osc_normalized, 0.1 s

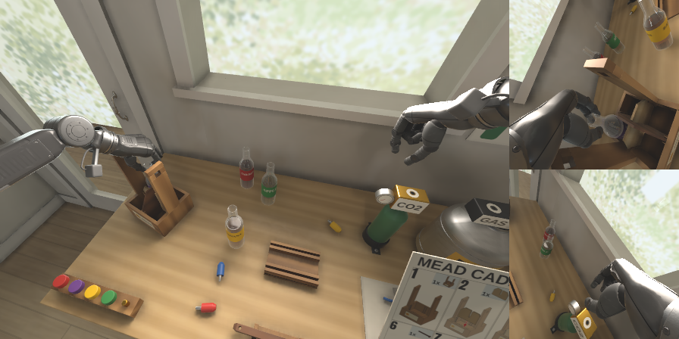R 374 -340 361, 0 0 -100, 99 17 0, 11, tips 15 29 124, 15 65 126, 6 44 74, -10 40 66, -22 39 60. L 563 276 185, 24 11 -97, -41 91 0, 15, tips 15 -32 124, 24 -64 125, 6 -59 124, -10 -43 56, -22 -42 51. Base. Head -5 46. Camera 73 -7 655, 69 -6 -72, -9 -100 0

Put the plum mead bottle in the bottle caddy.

[0.000, 0.000, 0.000, 0.000, 0.000, 0.000, 0.78, 0.000, 0.000, 0.000, 0.000, 0.000, 0.000, 0.000, 0.000, 0.000, 0.000, 0.000, 0.000, 0.000, 0.000, 0.000, -0.007, -0.002, -0.003, 0.000, 0.000, 0.000, 0.99, 0.000, 0.000, 0.000, 0.000, 0.000, 0.000, 0.000, 0.000, 0.000, 0.000, 0.000, 0.000, 0.000, 0.000, 0.000, 0.000, 0.000, 0.000, 0.000, 0.000]
